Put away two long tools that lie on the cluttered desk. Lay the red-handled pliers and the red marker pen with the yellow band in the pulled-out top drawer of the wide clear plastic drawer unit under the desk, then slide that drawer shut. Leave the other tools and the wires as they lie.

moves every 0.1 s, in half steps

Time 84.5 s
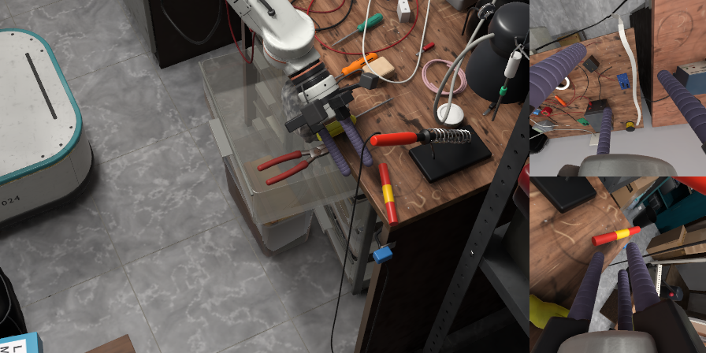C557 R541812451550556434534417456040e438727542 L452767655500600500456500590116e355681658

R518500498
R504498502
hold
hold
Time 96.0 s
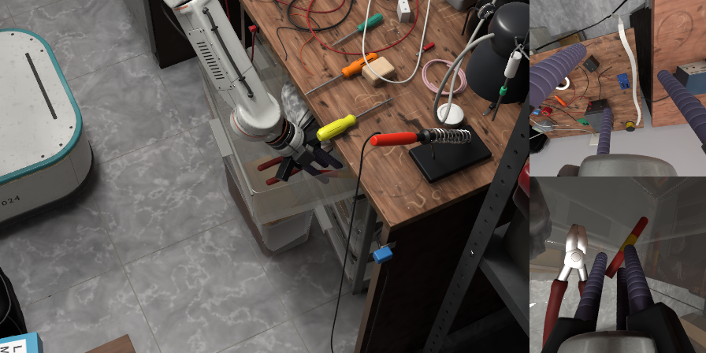C557 R533889499564577499577436499031e440768543 L452767655500600500456500590116e355681658

hold
hold
R484470502500498498500
R467442504501494494500
R455424507501492488500e505436525
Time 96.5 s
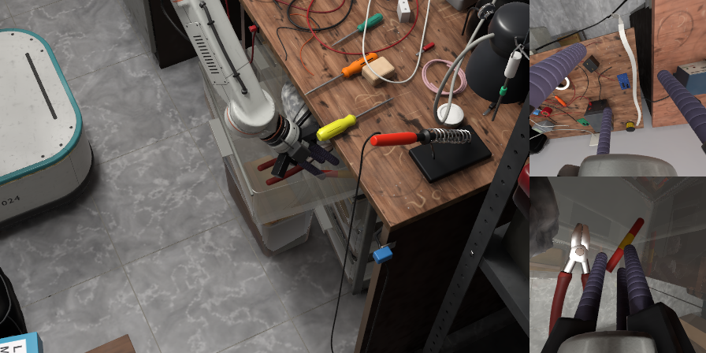C557 R530883500566575500575434500031e441761545 L452767655500600500456500590116e355681658

R447420508502492486482
R447424508502490486500
R447434506502490486500
R445448504502492486500e498450486
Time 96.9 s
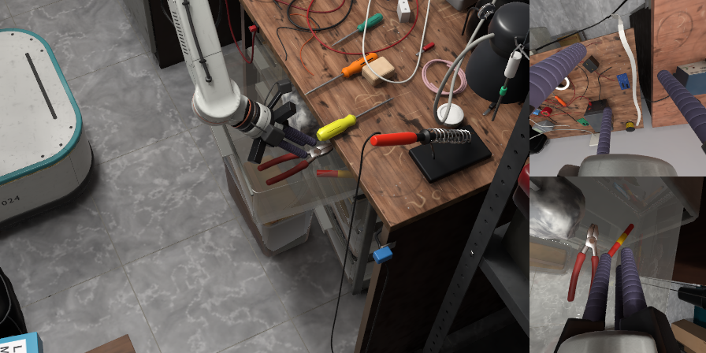C557 R519867501573568505568427504013e441745549 L452767655500600500456500590116e356681658

R443460502502492486500e497444439
R441464501504492486500e490432392
R436466501506490485500e482438375
R429466504506490483500e477458385
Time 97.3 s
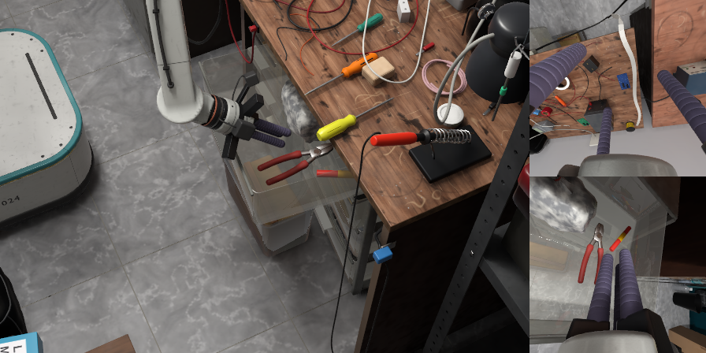C557 R506860501580559511559420507013e439731530 L452767655500600500456500590116e355681658

R425466505504490480500e475472401
R421464503504488480500e474484412
R421468501506488481500e469492406
R423478501506490483500e460504393
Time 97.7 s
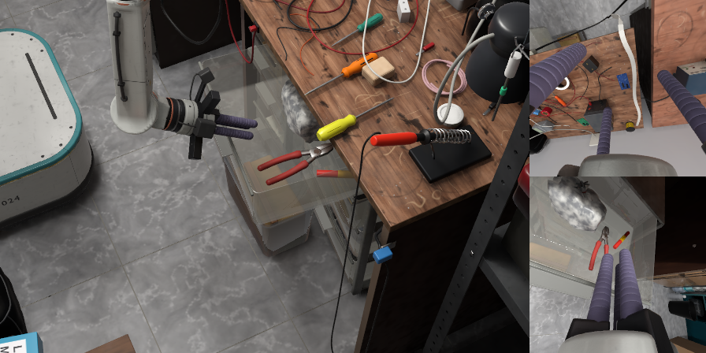C557 R489853502586548518547412508013e432726510 L452767655500600500456500590116e355681658

R427496502506490483500e462528397
R431514504506490481500
R443532509504490482500
R456546511504492484500
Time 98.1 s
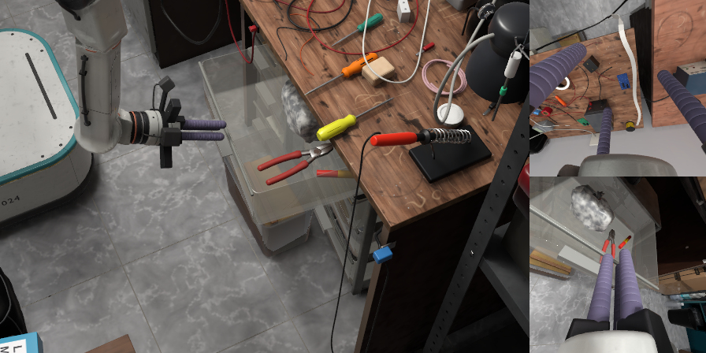C557 R475856503590535525534406508013e425735491 L452767655500600500456500590116e356681658

R467548510504492484500
R475542509503494488500
R481538510503494490500e470564460 Le506504497
R486534513501494492500e466558462 Le506504497
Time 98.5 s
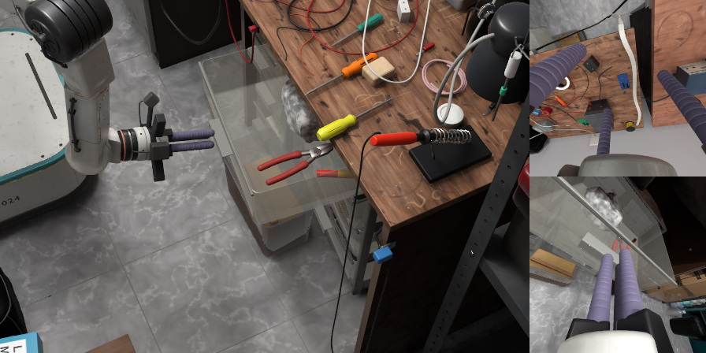C557 R470866506592525530524403507013e418752479 L452767655500600500456500590116e356681658

R495530509501496494500e476548477
R503524510501496494500e494542497
R517514514e502526504
R532504516e498512500
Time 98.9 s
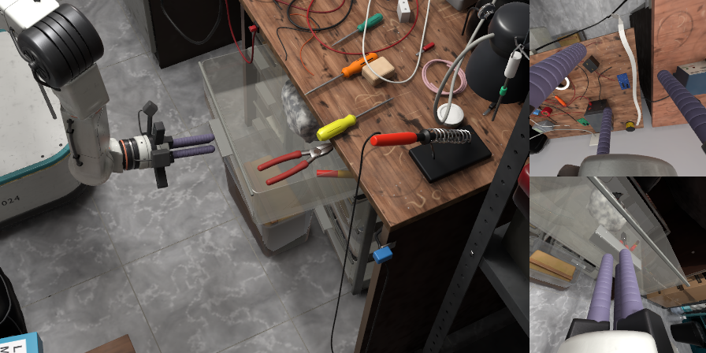C557 R471872508592521532519402507013e415761476 L452767655500600500456500590116e356682658

R548496520
R562498523500500500500
R571498526
R575498529e523506527
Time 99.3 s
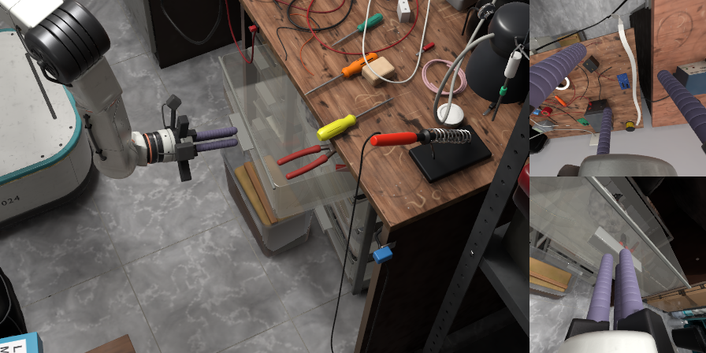C557 R484872512592520532519402507014e418761480 L452767655500600500456500590116e356681658

R575498529e519506524
R575498527
R575498529
R575498529
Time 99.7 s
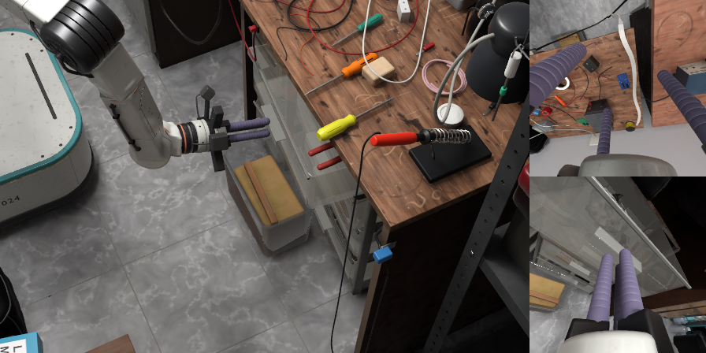C557 R501872518592520532519402507014e423763486 L452767655500600500456500590116e356681658

R573498527
R571498526
R566498524e515520528
R560498523
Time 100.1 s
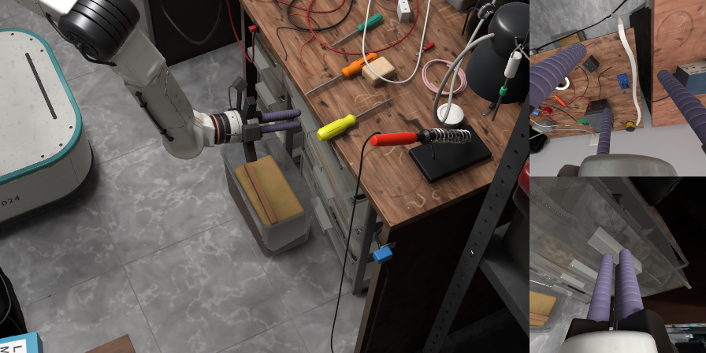C557 R517872524592520532519402507014e428766494 L452767655500600500456500590116e356681658

R552498520
R546498517
R539498515
R533498512
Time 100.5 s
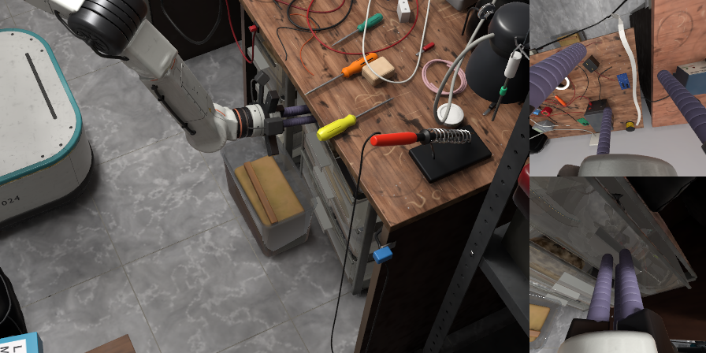C557 R528872528592520532519402507013e430768500 L452767655500600500456500590116e356681658

R525498511
R519498508
R511498505
hold
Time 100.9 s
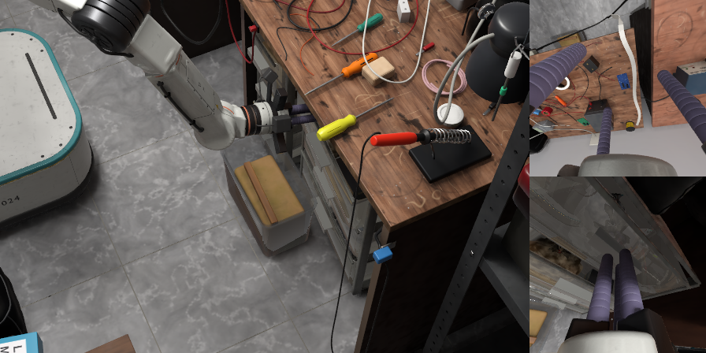C557 R531872529592520532519402507014e431769502 L452766655500600500456500590116e356681658

R510498503
hold
R506498503
R481496494
